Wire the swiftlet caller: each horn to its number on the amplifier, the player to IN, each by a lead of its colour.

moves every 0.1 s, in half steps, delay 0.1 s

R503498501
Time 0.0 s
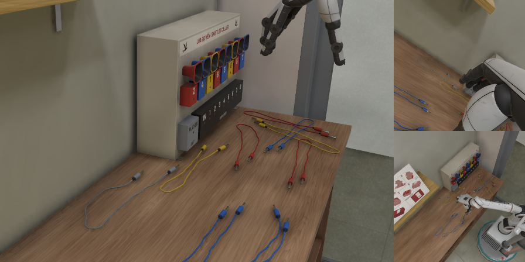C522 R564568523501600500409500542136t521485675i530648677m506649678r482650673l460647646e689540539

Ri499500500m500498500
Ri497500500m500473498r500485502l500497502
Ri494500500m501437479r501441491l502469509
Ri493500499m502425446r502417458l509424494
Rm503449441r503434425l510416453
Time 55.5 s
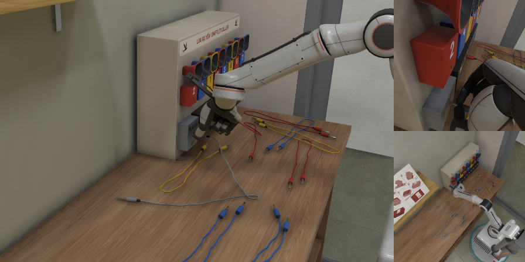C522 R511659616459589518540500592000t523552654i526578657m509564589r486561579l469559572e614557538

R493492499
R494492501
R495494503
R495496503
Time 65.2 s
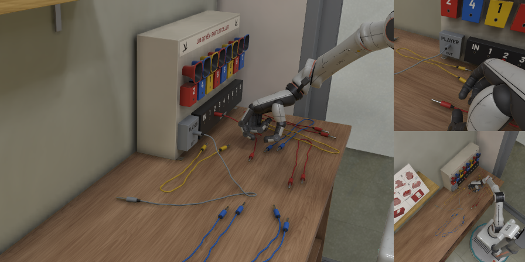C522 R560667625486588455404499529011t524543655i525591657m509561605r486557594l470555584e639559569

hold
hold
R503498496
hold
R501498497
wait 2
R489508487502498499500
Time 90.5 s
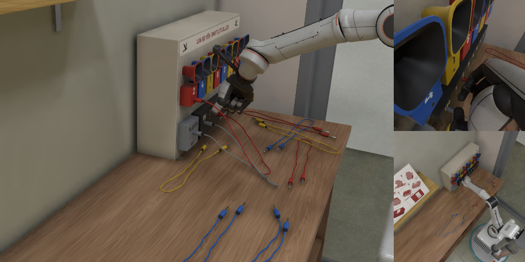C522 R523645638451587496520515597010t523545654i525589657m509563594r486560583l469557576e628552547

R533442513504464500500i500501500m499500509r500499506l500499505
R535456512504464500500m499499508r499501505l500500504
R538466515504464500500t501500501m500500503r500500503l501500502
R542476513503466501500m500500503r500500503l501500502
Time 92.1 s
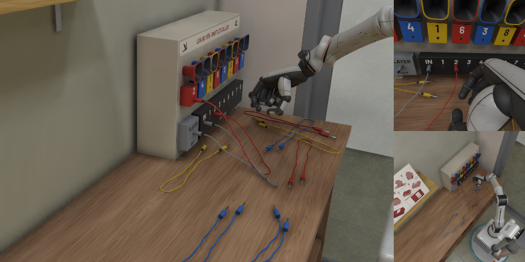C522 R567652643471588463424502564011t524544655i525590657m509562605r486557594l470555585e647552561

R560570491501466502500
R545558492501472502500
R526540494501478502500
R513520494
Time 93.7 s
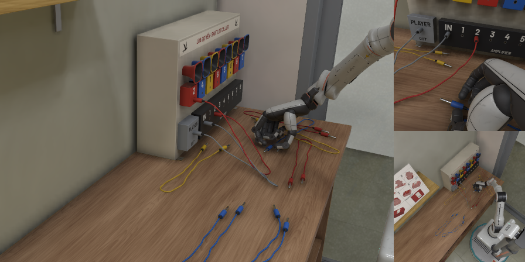C522 R571677637477588459413500550010t526545654i525590657m509562605r486557594l470555585e644561572

Rt498498500
hold
R501504497t497499501i500498499
R501502497t498503502i501494500
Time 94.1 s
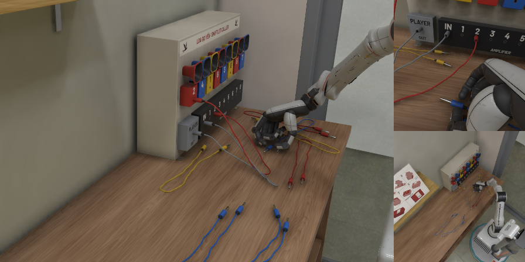C522 R571677637477588459413501550009t526545653i525590657m509562605r486557594l470555585e644561572

R501500497501500502500
Rt498503501i500495500
Rt498502501i500494500
hold
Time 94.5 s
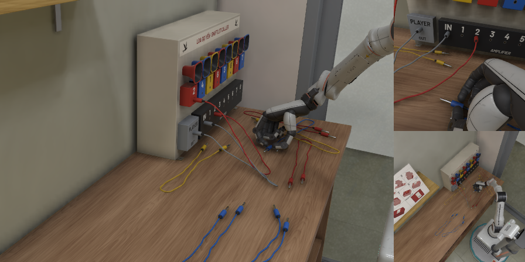C522 R571677637477588460413500550001t526550654i525583657m509562605r486557594l470555585e644560572

Rt499502500i501494499
R504502498t499503500i501494499
Rt499498500i500499499
Rt498501499i500497498m500500499r500500499l500500499
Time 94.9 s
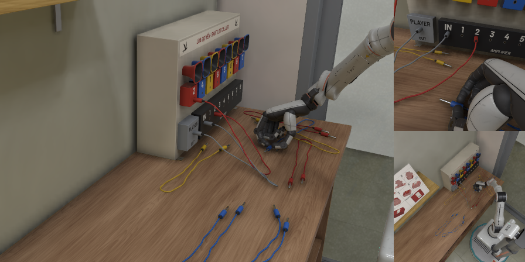C522 R571677637477588460413500550000t526551655i526579657m509562605r486557594l470555585e644560572

Rt499504498i501495497m500500496r500500496l500500497
Rt499507497i501493496m500500495r500500496l501501496
Rm500500495r500500496l501501496
R501500497t499508497i501492496m500500496r500500496l501501496
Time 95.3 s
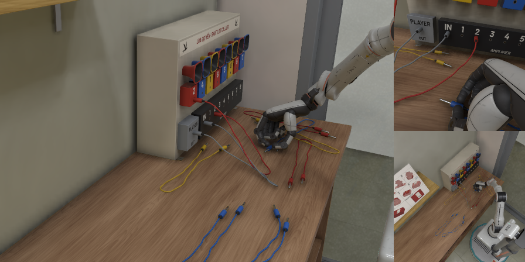C522 R571677637477588460413500550000t526551654i526579657m509562600r486557589l470556581e644560572

R502482495500506500500t500510496i502490495m500500496r500500496l501501497
R505458491501510502500m500500496r500501496l501501497
R496428487503516501500m500500496r500501496l500501497
R483410479502522499500t501511495i502489495m500500496r500501496l500501497
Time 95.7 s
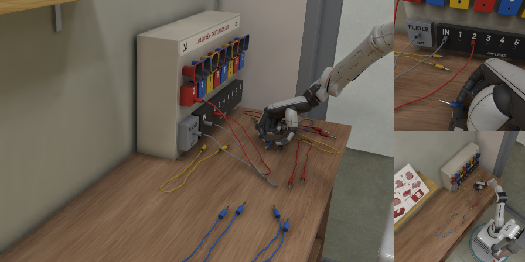C522 R570669635473589462418499557000t525551655i526579657m509562594r486558584l470557576e646555565

R467400473500528500500m500500496r499501496l500501497
R458402473500530500500
R453408480500532500500m500501497r499502498l500501498
R451414486500534500500
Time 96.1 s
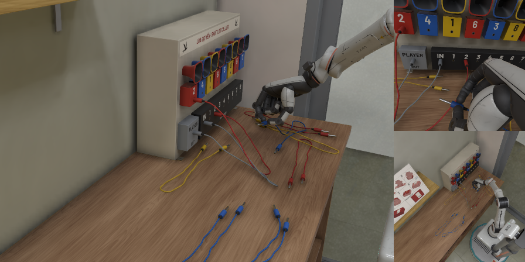C522 R561648631465589469433499574000t525551655i526578657m509563590r486559580l469559573e649546547

R455428495500534500500
R460440504500536500500m500501500r500502499
R467454514500536500500
R475466521500534500500
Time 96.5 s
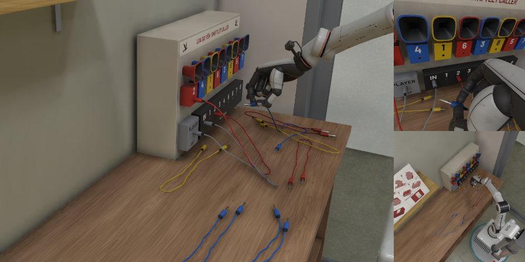C522 R552635633459589480455500590000t525551655i526578657m509564589r486561579l469559572e650543537

R482480528500532500500
R488492535500534500500
R494500543500534500500
R500510551500534500500
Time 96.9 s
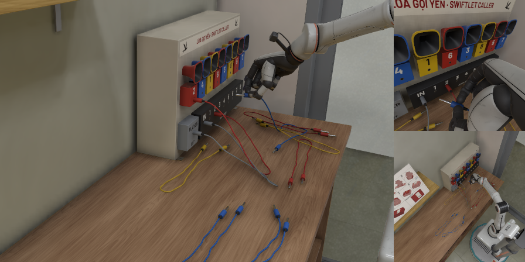C522 R549633641455589490479500598000t525551655i526578657m509564589r486561579l469559572e648544538

R504520560502534499500
R511534570502536499500
R515544577500536500500
R517556583500536500500
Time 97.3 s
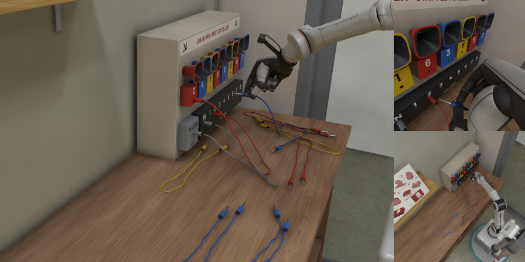C522 R550639657454589502505500600000t525551655i526578657m509564589r486561579l469559572e641547546

R515562583502534499500
R509568580502532499500
R501568572502530499500
R492558553501524497500
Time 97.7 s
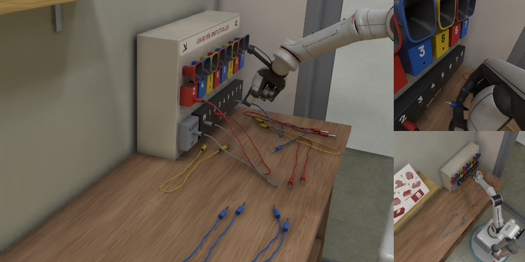C522 R551653674456589512527501596000t525551655i526578657m509564589r486561579l469559572e632555558

R484542532502516499500
R491522513
R501508502502504499500
R504498500t502510495i502492495
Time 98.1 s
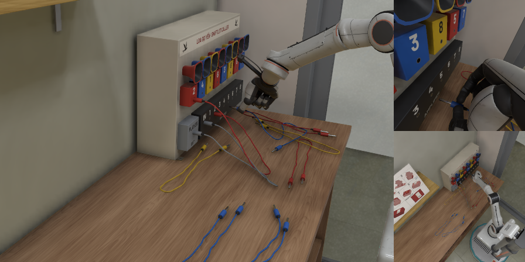C522 R548659679457589515533500594000t525551655i526578657m509564589r486561579l469559572e628560563

Rt502506497i501495497
R500498500499502498500i500496498
R494498505497504495500t501505497
R486496507498504492500
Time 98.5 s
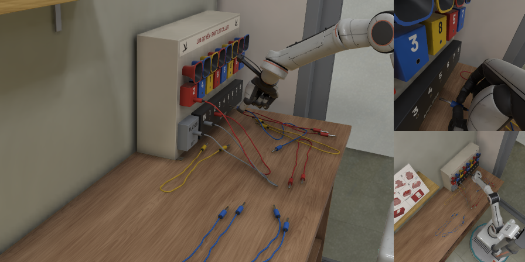C522 R548659679459590516535500594000t526551655i526579657m509564589r486561579l469559572e626561563

R481498507497502493500
R481498507
R483498506499500498500t501507497i501495497
R485498505t501506498i501496498
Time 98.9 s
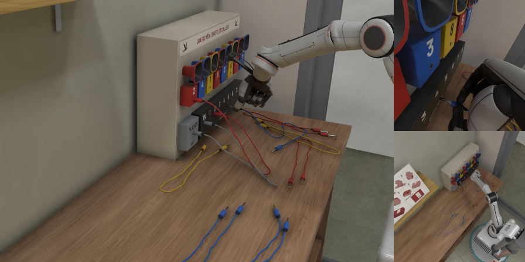C522 R544659681463592514536500593000t526551655i526579657m509564589r486561579l469559572e623565566

hold
hold
R502496499
hold
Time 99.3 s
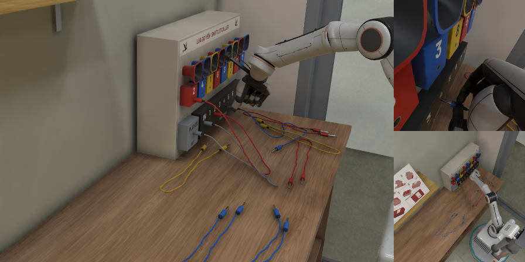C522 R543659682463592514536500593000t525551655i526579657m509564589r486561579l469559572e622565566

Rt502507496i501495497
R498496501502498504500t502510495i501491495m500500501r500500501l500500501
R494496501503496507500t502511495
R494496501503496507500i502490495r499500500
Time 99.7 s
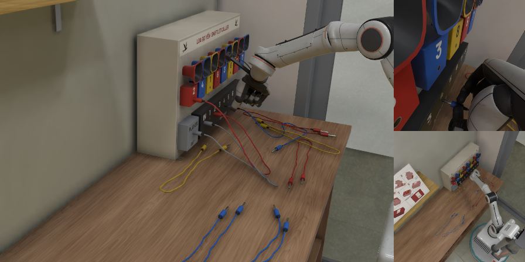C522 R542659682460591515534500594000t525551655i526579657m509564590r486561580l469559573e623565566

R494496501503498507500l501500500
R492496502501498506500m500500499r500500499l501500499
R490498503500498504500
R488498503t502514493i502488494
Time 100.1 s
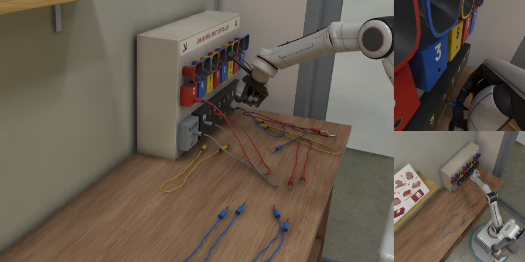C522 R540658683456589515533500594000t525551655i526578657m509564589r486561580l469559572e623565567

R487498502t503516491i503486492
R489496501t503519490i503484491
R489498501t503521489i503482489
R487498502t504523487i504480487
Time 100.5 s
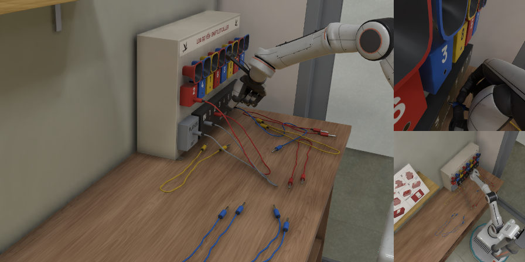C522 R538658683456589515533500594000t524551655i526579657m509564589r486561580l469559572e622566567

R486498502t505524486i504479486
R486498502i504479486
R486496502
R486496502
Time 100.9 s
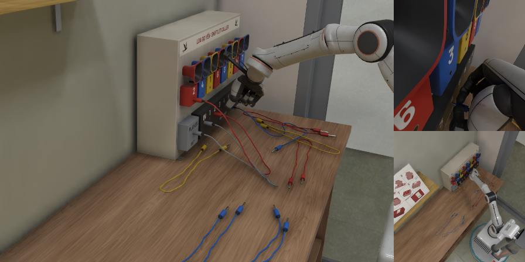C522 R535658684456589515533500594000t525551655i526578657m509564589r486561580l469559572e620568568

R488498503
hold
hold
R497498499t503517491i503485491
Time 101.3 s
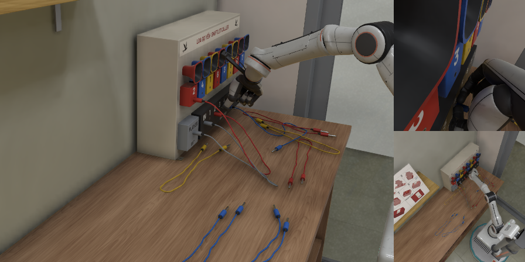C522 R535659684456589515533500594000t525551655i526578657m509564589r486561580l469559572e620569568

R502498499500500500500t501505498i501495498
Rt500499500i500501500
R504498498500502500500t500498500
R511498495t500498500i500503500
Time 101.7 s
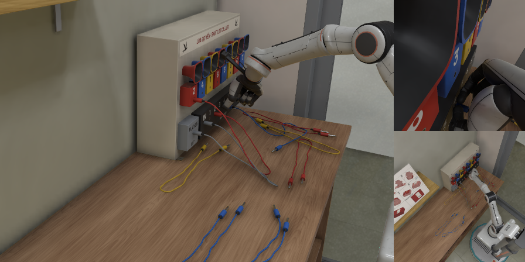C522 R535658685456588515534500594000t525550655i526579657m509564589r486561580l469559572e620568568

R517500490500502500500t500497500i500503500
R523500489501504502500t500495500i499507500m500499503r500499502l500499502
R523500489501504502500t500496500m500499508l501498505
R523500489501504502500t499500500m500499508r500497509l500498504
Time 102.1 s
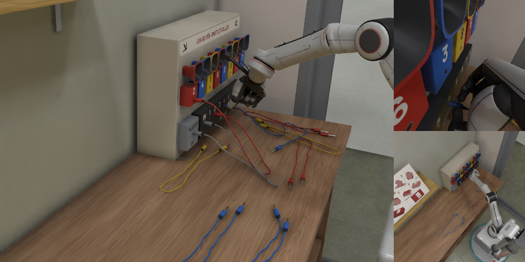C522 R539659683455588517536500593008t525545655i525586657m509563593r486560581l469558574e622565566

R519500489501504502500t500501500m500500509r500498506l501498507
R512498492t500501500m500499507l501499505
Rm500498505r500500503l501500504
Rm500500503l501500502
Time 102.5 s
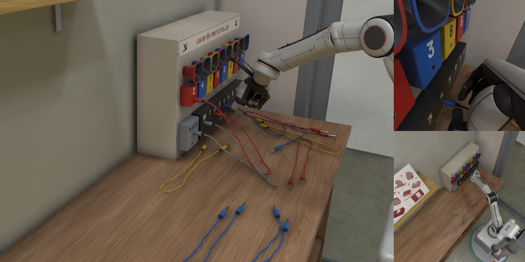C522 R542659681455587518537500593007t524546655i525587657m509561603r486558588l469556581e624564565

Rm500501503r500500503l500500503
Rt500503500i501496500r500499504l500499503
Rt500505500i501494500
R502498499i501494500r500500502l501500501
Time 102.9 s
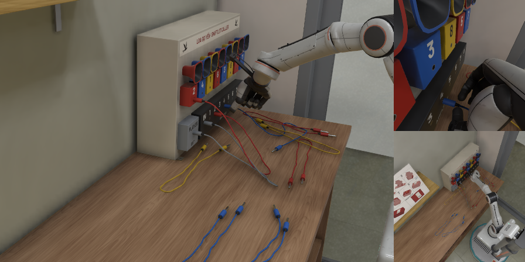C522 R542659681455588518537500593003t525549655i526584657m509562605r486557593l469555585e624564565

Rt500503500i500494500
Rt500503500i500494500
Rt500503500i501494500
R499498498t500504499
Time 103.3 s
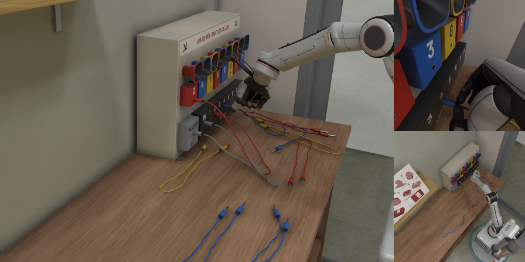C522 R542659682455588518537500593000t524552655i526577658m509562605r486557594l470555585e624564565

R496498500t500504497i501495496m499500499r500500499l500500499
R493498499t502512493i503487491m500500496r500500496l500500497
R491498500t503520488i504479485m500499495r500500496l501500496
R487496500t504523487i504477484m500500495r500500496l501501496
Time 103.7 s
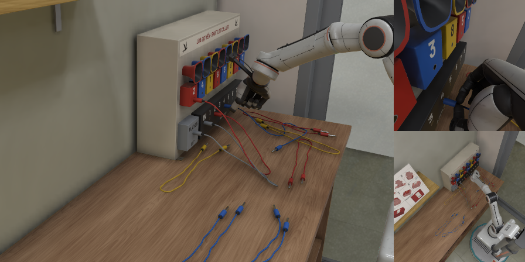C522 R541660682455588518538500593000t524552654i528577658m509562602r486557590l470556582e623564566

R485494501m500500495r500500496l501501496
R487494502i505477485m500500496r500500496l501501496
R486494502t505523487m500500496r500501496l500501497
R483492501503498501500m500500496r500501496l500501497
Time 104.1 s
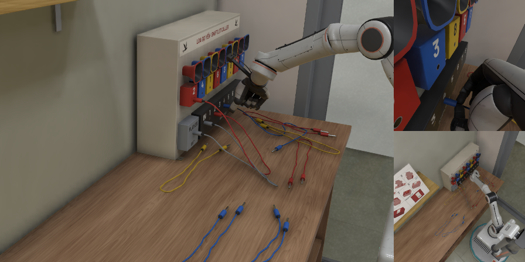C522 R540660682456588518538500593000t523553654i526576656m509562596r486557585l470557577e622565566

R483490501m500500496r499501496l500501497
R483490501i505478486m500500496r499501497l500501497
hold
Rm500501497r500502498l500501498
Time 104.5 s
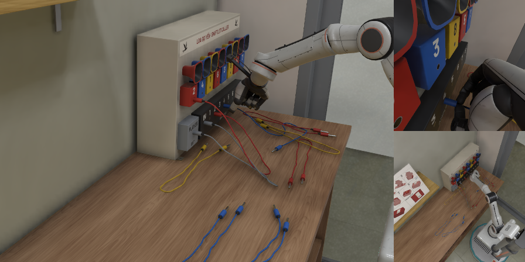C522 R540660682455588518538500592000t522554654i526575656m509562590r486559581l469559573e622566566

R485490501t505523488m500501499
R493494499500498500500t504515492i503486491m500500502r500500502l501499502
R500498500500500500500t503501498i500502497m500499506r500499506l502497504
R502498499t502491500i498513500m500499512r500498511l500499507
Rt502489501i498515501m500500508l500499505
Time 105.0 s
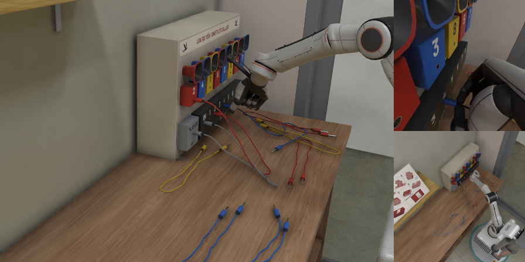C522 R540660682455588518538500592000t524552653i526580655m509561597r486558587l470557578e622565566

R502498499t500490502i498512502m500500504r500499506
R505498497t500497500i500503500m499500503r500500503l500500502
R507492497l500500502
R509486496t500501500m500500503l500500502
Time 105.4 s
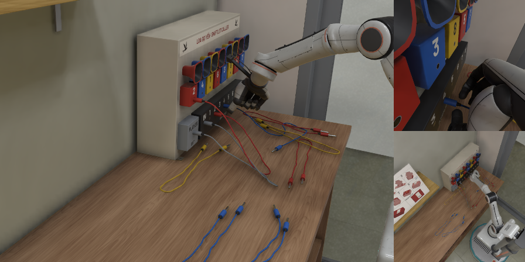C522 R541660682455588518538500592012t524543654i525591656m509561603r486557593l469557581e622565566

R519478498500504500500m500500503l501500502
R533474504500510500500
R552474515500516500500l501499502
R568482525499522498500
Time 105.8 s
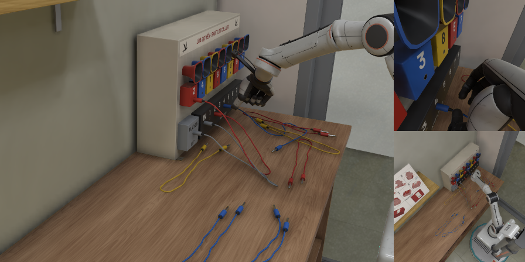C522 R548655684457587522545500589011t524543655i525590656m509561605r486557593l470556584e625562564

R575500533499528498500
R576516534499530498500
R571534533499530498500
R562542528499528498500
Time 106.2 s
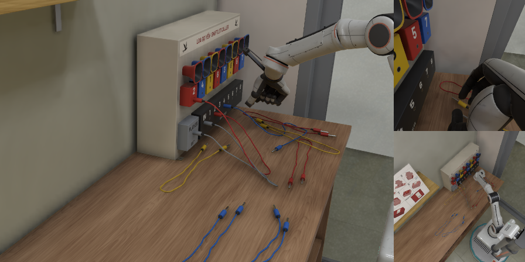C522 R564658692463588529563500578011t524543655i525590656m509561605r486557593l470556584e627563567

R541542516500522500500
R525536506502516499500
R511520499
hold
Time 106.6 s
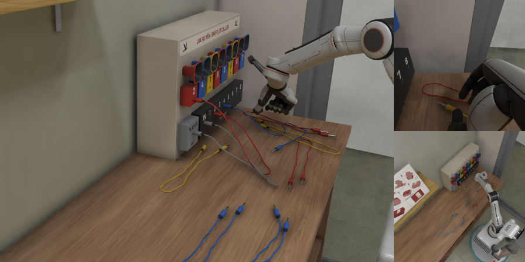C522 R571666695467588534571500570011t524543655i525590656m509561605r486557593l470556584e626567571

R501498497
hold
R500502500500502500500
R496512506500508500500
R493526512500512500500
